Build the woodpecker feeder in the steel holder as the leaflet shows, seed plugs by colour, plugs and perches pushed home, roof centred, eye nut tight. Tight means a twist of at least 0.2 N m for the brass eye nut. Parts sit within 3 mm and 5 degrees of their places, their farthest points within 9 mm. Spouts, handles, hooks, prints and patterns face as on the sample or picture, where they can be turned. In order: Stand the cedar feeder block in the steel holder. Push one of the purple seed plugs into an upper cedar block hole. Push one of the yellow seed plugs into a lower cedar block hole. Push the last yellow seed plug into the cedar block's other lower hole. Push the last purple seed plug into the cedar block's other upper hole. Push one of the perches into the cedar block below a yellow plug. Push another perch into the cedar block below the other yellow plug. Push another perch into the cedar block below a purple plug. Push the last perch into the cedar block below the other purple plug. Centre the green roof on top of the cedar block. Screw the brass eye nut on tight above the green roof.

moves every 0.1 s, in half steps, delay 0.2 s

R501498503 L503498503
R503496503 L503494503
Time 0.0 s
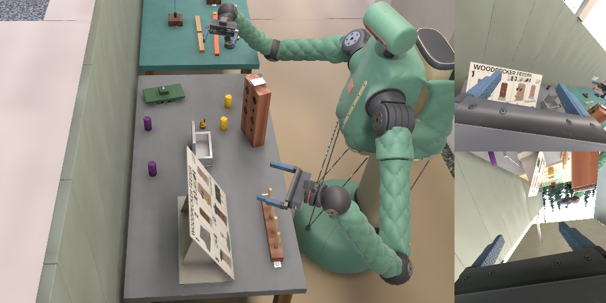C546 R505792688483507402598504483110e581876802 L541783495408507538536478591110e666880481

R503490503e499494497 L501488503e498490499
R503482503e499484497 L501480503e498482499
R502472501e499474497 L504472501e500474500
R502466501e499468497 L504464501e500466500
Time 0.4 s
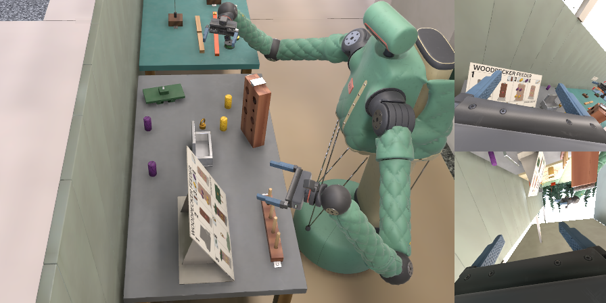C546 R505791688483507402598504483110e580875802 L541781495408507538536478591110e666879480

R503458503e499462497 L503458503e498458499
R503452503e496458499 L501450503e499452497
R503444503e494452498 L501442503e498446493
R501452503e496456499 L503450503e499452497
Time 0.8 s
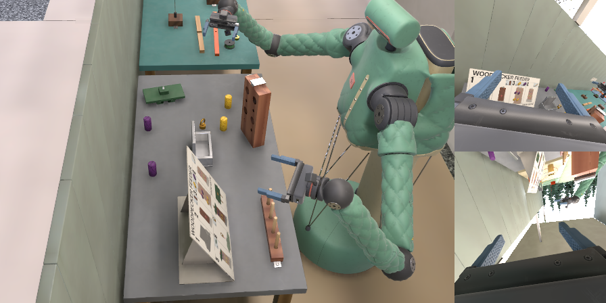C546 R505783688483507402598504483110e580868802 L541774495408507538536478591110e666872480

R501454503e499456497 L503452503e498454499
R503454503e499458497 L503452503e498454499
R503452503e499456497 L503450503e499452497
R503458503e501460498 L503458503e500458500
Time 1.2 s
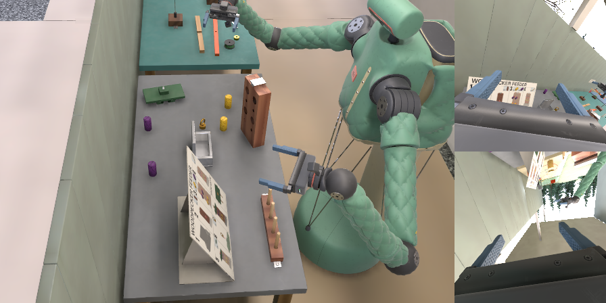C546 R505772688483507402598504483110e580858802 L541763495408507538536478591110e666861480

R501458503e499460497 L501458503e500458500
R501458503e499460497 L501456503e498458499
R502456501e499458497 L503454503e498456499
R503454503e499458497 L503454503e498454499
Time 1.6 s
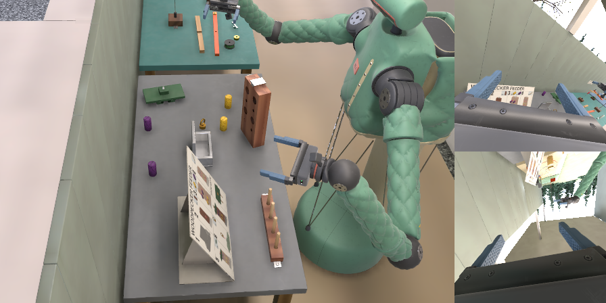C546 R505763688483507402598504483110e580849802 L541754495408507538536478591110e666852480

R503456503e499458497 L503454503e500454500
R503456503e499458497 L503452503e498454499
R503458503e499460497 L503456503e498456499
R503456503e499460497 L502456501e499456497
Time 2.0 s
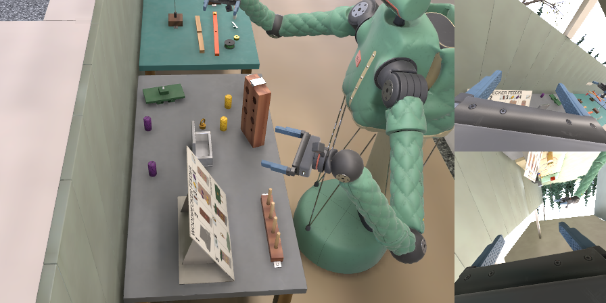C546 R505754688483507402598504483110e580840802 L541745495408507538536478591110e666843480

R501456503e499458497 L502456501e500456500
R501456503e499458497 L503456503e500456500
R503456503e499458497 L503454503e498456499
R503456503e499458497 L503452503e498456499
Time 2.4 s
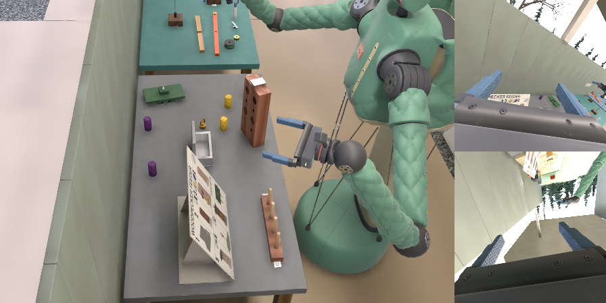C546 R505745688483507402598504483110e580831802 L541736495408507538536478591110e666834480

R503456503e499458497 L503454503e498454499
R503452503e497456497 L503452503e499452497
R503456503e499458497 L503456503e498456499
R503458503e499460497 L503456503e498458499
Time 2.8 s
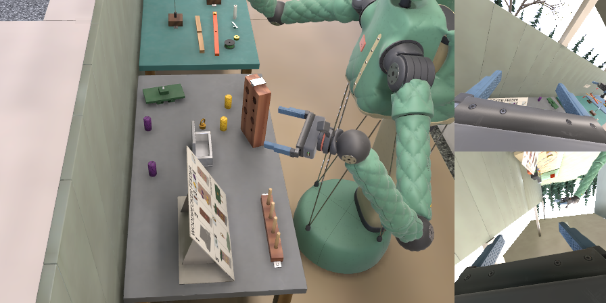C546 R505735688483507402598504483110e580821802 L541726495408507538536478591110e666824480

R503456503e499458497 L503454503e498456499
R503456503e499458497 L503454503e498454499
R503458503e499460497 L503456503e500456500
R501464503e501464496 L503462503e499462502
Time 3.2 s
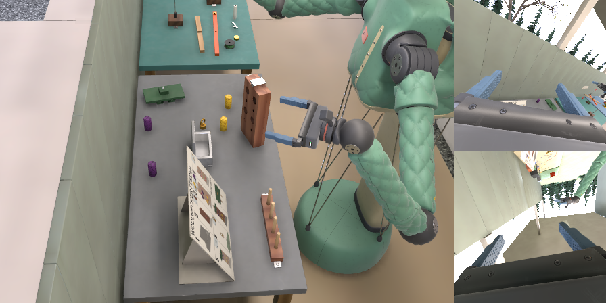C546 R505726688483507402598504483110e580812802 L541717495408507538536478591110e666815480

R501470503e503468497 L503470503e501468504
R503478503e503478499 L501478503e501476503
R503486503e499488497 L501486503e498486499
hold
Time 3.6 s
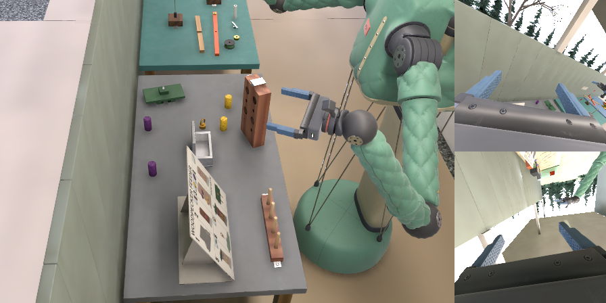C546 R505719688483507402598504483110e580804802 L541710495408507538536478591110e666807480

hold
hold
hold
R510512495510498501500
R518528485520496503500
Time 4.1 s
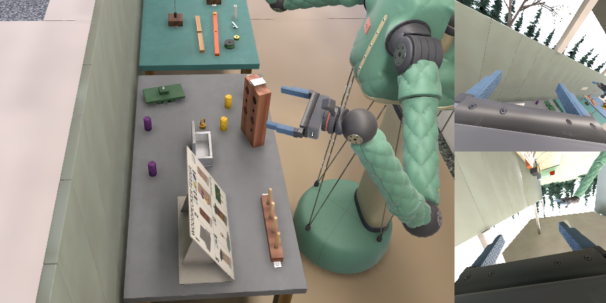C546 R505718688483507402598504483110e581802802 L541709495408507538536478591110e666806481

R523538478530494504500
R526546475535494504500
R528550474539492503500 L503496503
R529552472539492503472
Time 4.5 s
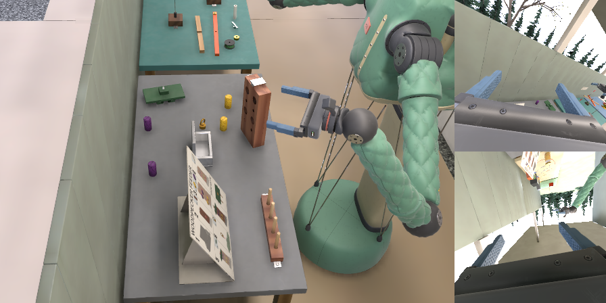C546 R508724684485520403599507486110e579798804 L541709495408507538536478591110e666806481

R527552471539492503500
R528552474539492503500
R528550474538492505500
R528550474537494505500
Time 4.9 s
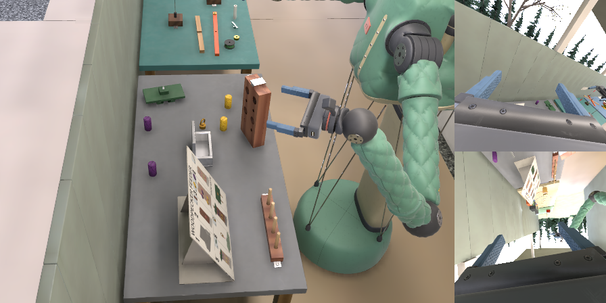C546 R513735678489546412599513495097e575789806 L541709495408507538536478591110e666806481

R529552472537494505500
R529552472539492503500
R532550471539492503500
R532552471538492505500
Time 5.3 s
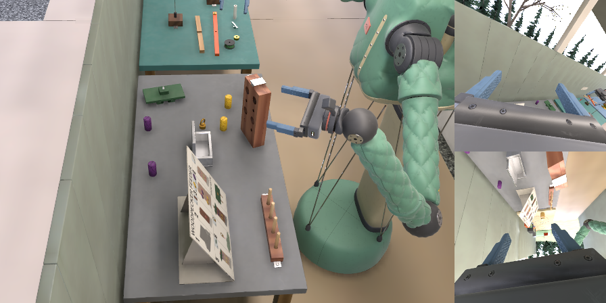C546 R519747671492569428599516504082e568782803 L541709495408507538536478591110e666806481

R532552471538492505500
R532552471537494503500
R532552469539494503500
R535552468538492505500e453462447
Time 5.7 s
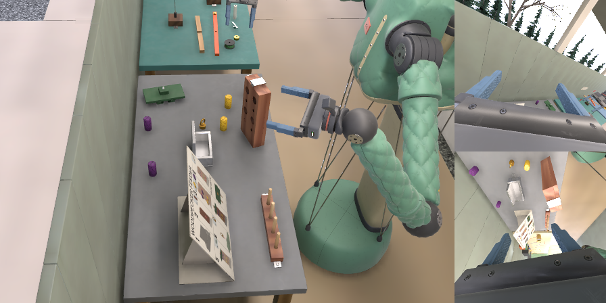C546 R525759664493586450598516515082e560776795 L541709495408507538536478591110e666806481

R535552466537492505500e454434456
R535554468537492503500e453414454
R535556466539492503500e450406444
R538558465538492505500e450406431
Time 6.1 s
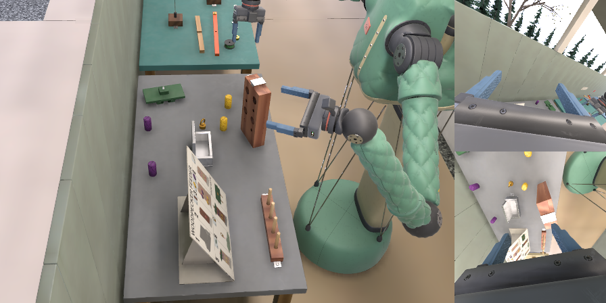C546 R531771657492597476596514524082e550767785 L541709495408507538536478591110e666806480

R539558463537492505500e452398419
R541562464537492503500e453384405
R540566465537494503500e459380390
R536568470535494504500e467406384
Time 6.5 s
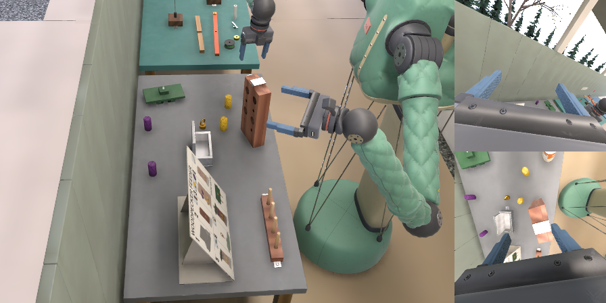C546 R539784648490599504594508533082e539746771 L541709495408507538536478591110e666806481

R526558482528494504500e477442405
R518550496521496501500e486464431
R508526503510498501500e494476457
R503506503e498492487
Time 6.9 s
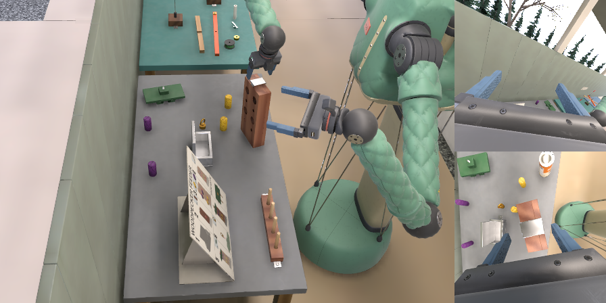C546 R546798642486595529592501539082e532726749 L541709495408507538536478591110e666806480

hold
hold
hold
hold
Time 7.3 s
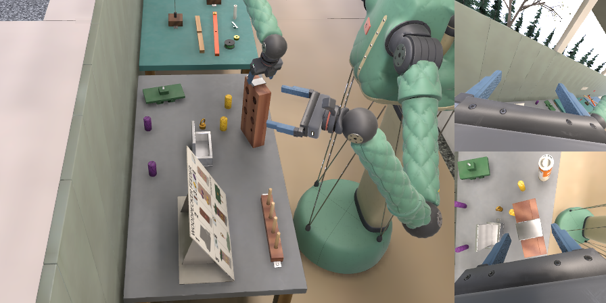C546 R547802642486593533592500539082e532722744 L541709495408507538536478591110e666806480

hold
R505498504
hold
hold
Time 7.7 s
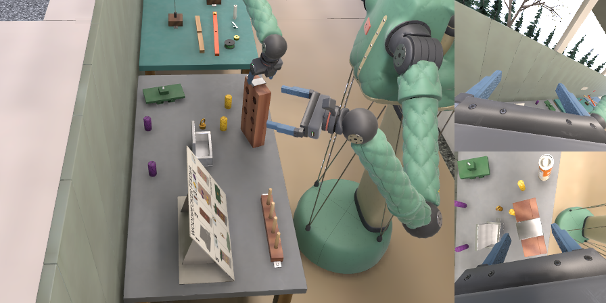C546 R546802642486593533592500540082e532722744 L541709495408507538536478591110e666806480

hold
R500514506
R497528508
R497536509
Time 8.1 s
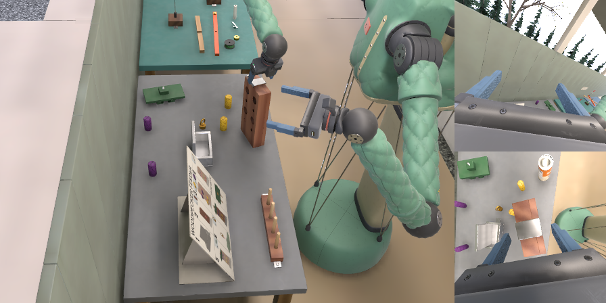C546 R547802642486593533592500540082e532722744 L541709495408507538536478591110e666806480

R499534510
R499534510500500500500
R499534510
R499536510
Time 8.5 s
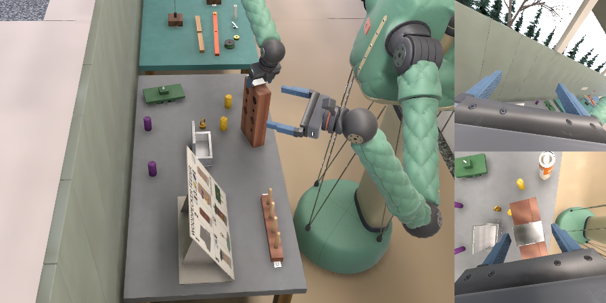C546 R546809643486593533592500539082e532727745 L541709495408507538536478591110e666806480

R497534509
R499530508
R500520506
R501510504
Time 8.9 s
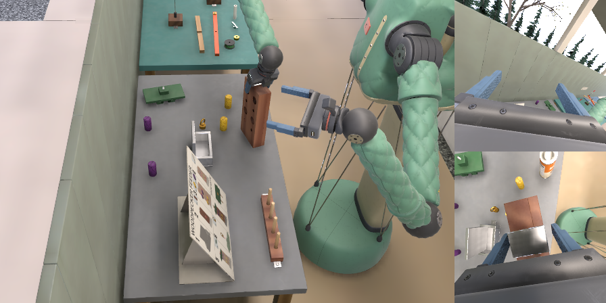C546 R545817645486593533592500539082e531732746 L541709495408507538536478591110e666806480

hold
hold
R503498503500500500460
R503498503500500500460
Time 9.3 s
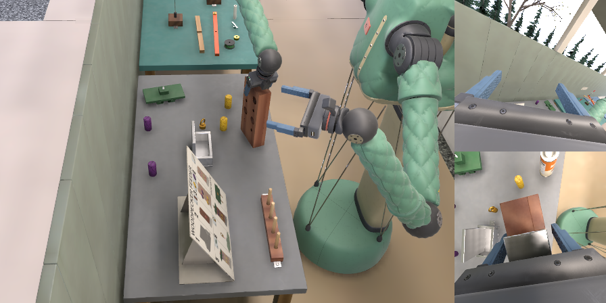C546 R545820645486593533592500539082e531733746 L541709495408507538536478591110e666806480

R501498503500500500460
R501498503500500500460
R502498501500500500490
R503498503500500500490
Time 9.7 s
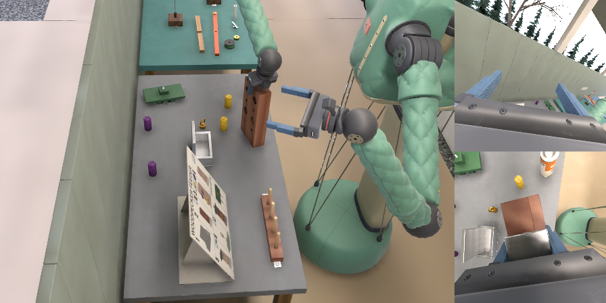C546 R544820646486593533592500540054e531733746 L541709495408507538536478591110e666806480

R503498503500500500490
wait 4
R500476500500506500500
R497454497500512500500
R481448487499524502500e498474487
R468454478499534502500e497482480
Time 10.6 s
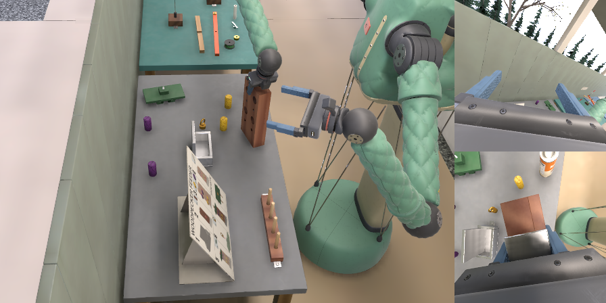C546 R544819646487593534592499538054e531733746 L541709495408507538536478591110e666806480

R459462471499538502500e495492473
R458470470499538502500e495494466
R461474471501538503500
R464476475501538503500
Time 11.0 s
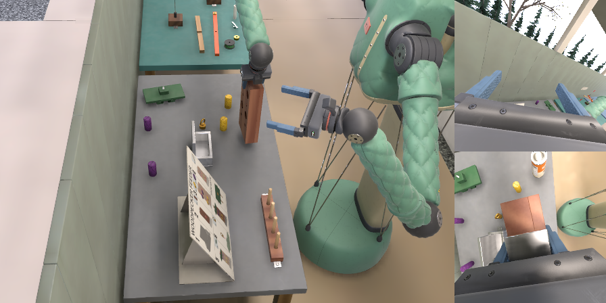C546 R538809641495593536599499516054e531729743 L541709495408507538536478591110e666806481

R468476476499538502500
R471480479499538502500
R475484481499538502500
R478484479499538502500
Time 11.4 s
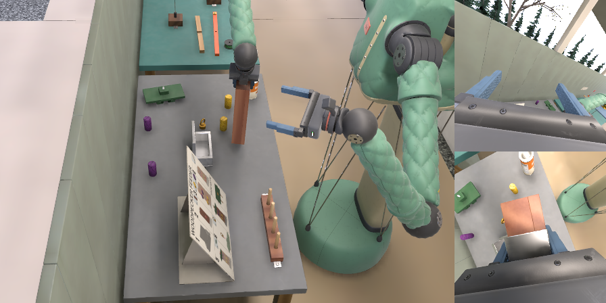C546 R530805635505593537599500487054e530729738 L541709495408507538536478591110e666806480

R479486482501538503500
R481486483501538503500
R483488483499538502500
R482488485499538502500
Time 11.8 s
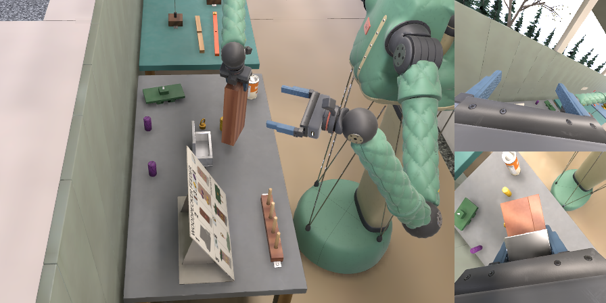C546 R524803630514593535591501460054e530729735 L541709495408507538536478591110e666806480

R483488488501538503500
R486488486501540503500
R488490485499538502500
R488490485499538502500
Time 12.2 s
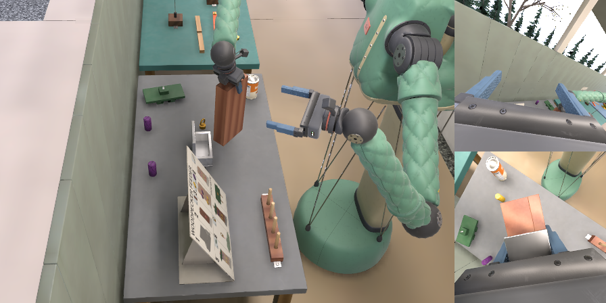C546 R520801626522593530576502435054e529731733 L541709495408507538536478591110e666806480

R487490489499538502500
R487490489499538502500
R489492490501540503500
R491492488501540503500
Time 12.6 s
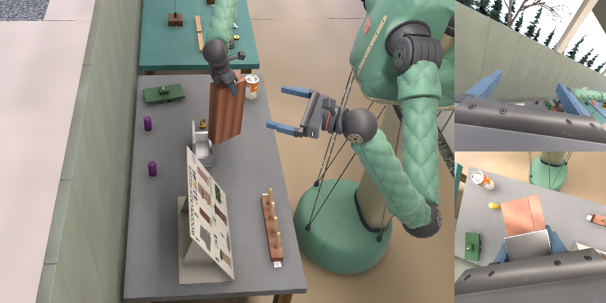C546 R517800623529593522554503416054e529732733 L541709495408507538536478591110e666806480

R489492488499538504500
R489492490499538504500
R490494492501538503500e499498496
R492494493501538503500e500500500
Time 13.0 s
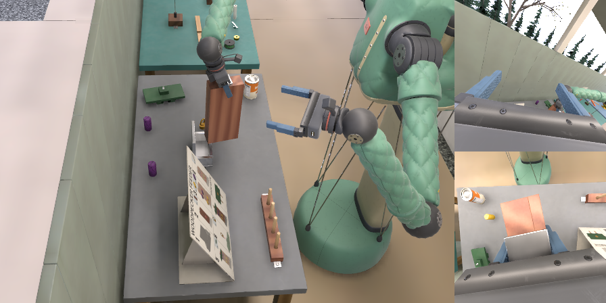C546 R514800620532594513527504404054e529732734 L541709495408507538536478591110e666806480

R493494491499538502500e500498500
R493494491499538502500
R492496493501538503500
R490492492501538504500
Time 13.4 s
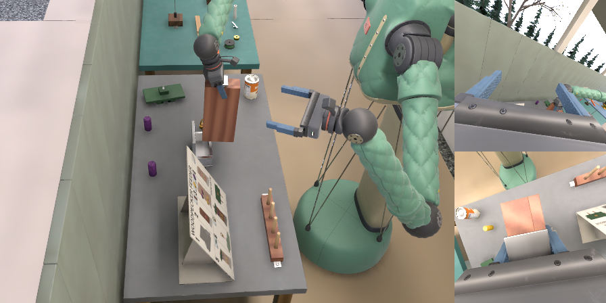C546 R512799617533594503498504400054e530732736 L541709495408507538536478591110e666806480

R492494493499538504500
R491494495499538502500
R491494495499538502500
R491496495499538504500
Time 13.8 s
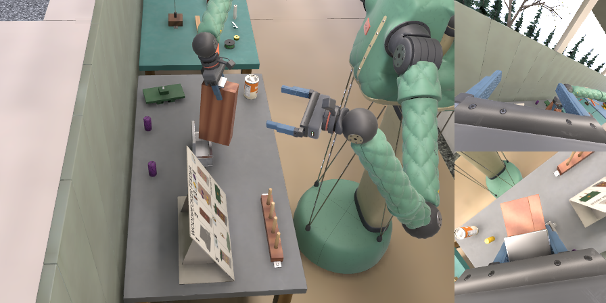C546 R510800615531595493470503405054e530731739 L541709495408507538536478591110e666806480

R491496495499540504500
R493496495501538503500
R493496495501538503500
R492496497499538504500
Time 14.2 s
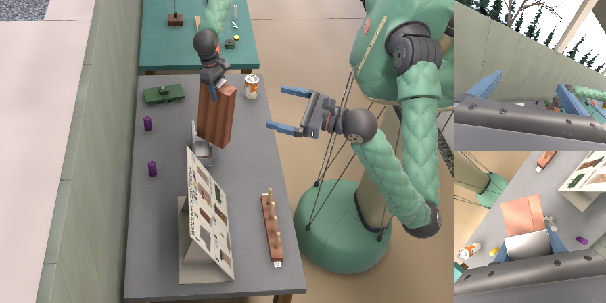C546 R507800613525595484443501418054e531731742 L541709495408507538536478591110e666806480

R490496499499538504500
R492496499499538502500
R492496497501538503500
R491498497501538504500
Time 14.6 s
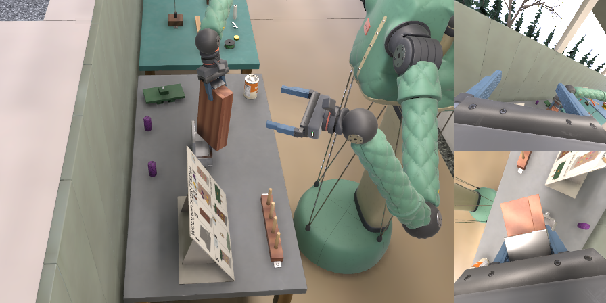C546 R505800612518596477422500437054e531729744 L541709495408507538536478591110e666806480

R490498499499538504500
R491498501499540504500
R489498500499538502500
R487498500499536504500
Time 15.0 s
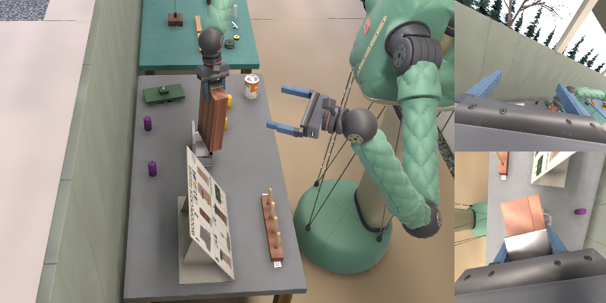C546 R502801611508596473407497462054e532726746 L541709495408507538536478591110e666806480

R489500502499528502500
R489498502501520503500
R495498502501510503500
hold
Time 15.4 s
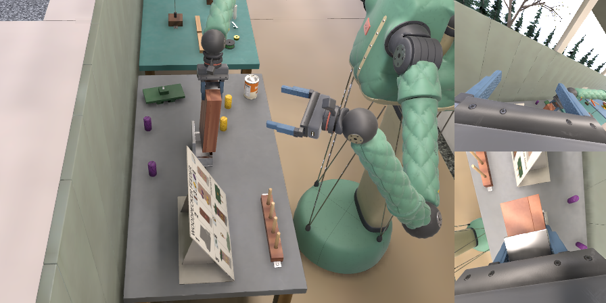C546 R500802610499596471401495488054e532723746 L541709495408507538536478591110e666806480

R503494503
hold
R501494503500500500500
hold
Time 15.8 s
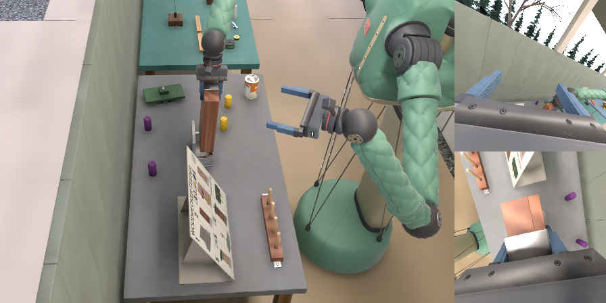C546 R498803610497596471400495492054e532723746 L541709495408507538536478591110e666806480

R501496503
R497496503
R493498502
R491498501500502500500
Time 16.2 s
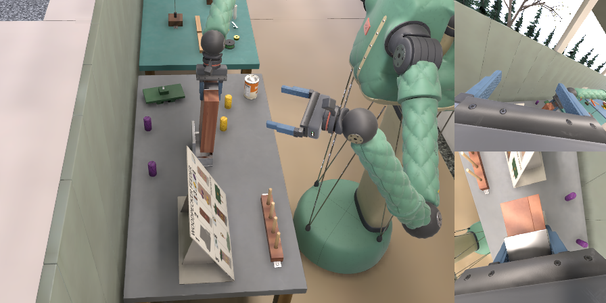C546 R498803610497596471400495492054e532723745 L541709495408507538536478591110e666806480

R493498502
R492496504
R492496504
R493498502
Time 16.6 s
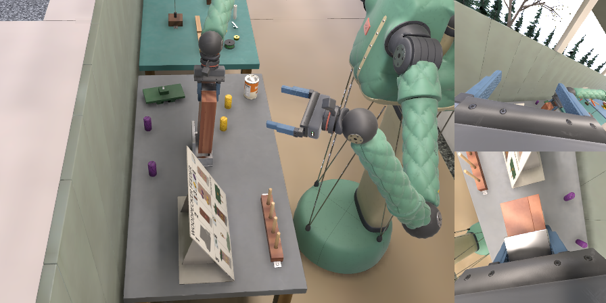C546 R496804610497596471400495493054e532724745 L541709495408507538536478591110e666806480

R493500502e496502486
R496502501e496504486
R499504502e496506486
R503506503e496508486
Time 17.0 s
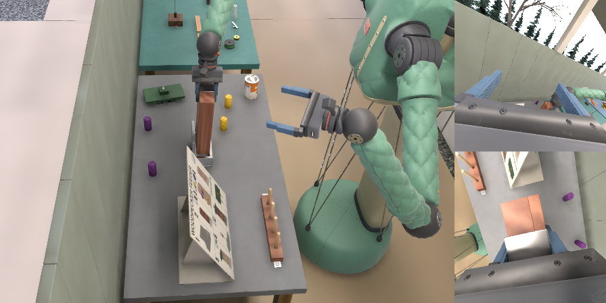C546 R494804610497596471400495493054e531724744 L541709495408507538536478591110e666806480

R502502501e496506486
R504500495e496508486
R502498494e496506482
R501498496e498506489
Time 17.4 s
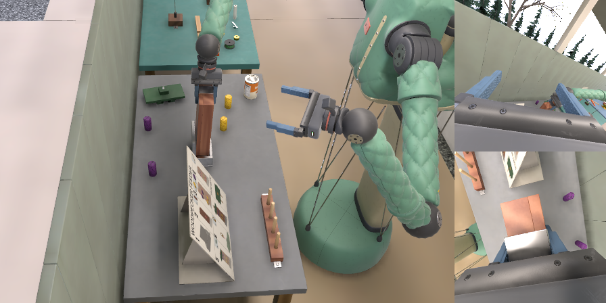C546 R494806609497596471400495493054e531725743 L541709495408507538536478591110e666806480

R500500500500498500500e498506489
R501502504497498501500e499510497
R500504506e499514502
R499502508496500501500e499512502
